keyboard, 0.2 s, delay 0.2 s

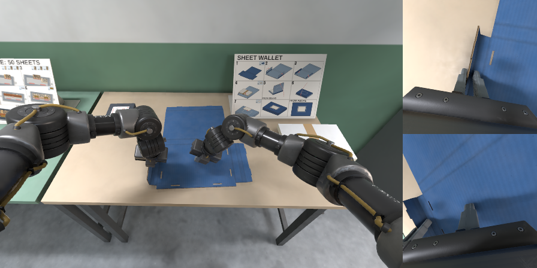R -16 673 468, -36 90 26, 91 40 -13, 0. L -199 664 455, -21 92 33, 98 21 4, 16. Base. Head 0 48. Camera 1510, 0 74 67, 100 0 0

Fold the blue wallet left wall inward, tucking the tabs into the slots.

L> a1 r10 l8 x4
